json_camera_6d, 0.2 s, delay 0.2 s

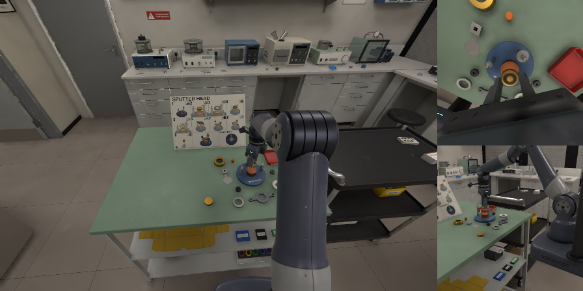R 160 76 802, 1 76 65, 52 -56 65, 37. Base. Head 3 40. Camera 674, 0 -76 -65
{"arm": {"position": [0.160, 0.076, 0.802], "rotation": [-0.853, -0.334, 0.401, 0.522, -0.556, 0.647], "gripper": 0.037}, "base": [0.000, 0.000, 0.000], "head": [0.044, 0.704]}

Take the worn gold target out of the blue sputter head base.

{"arm": {"position": [0.222, 0.059, 0.786], "rotation": [-0.849, -0.338, 0.407, 0.529, -0.553, 0.644], "gripper": 0.029}, "base": [0.000, 0.000, 0.000], "head": [0.043, 0.704]}
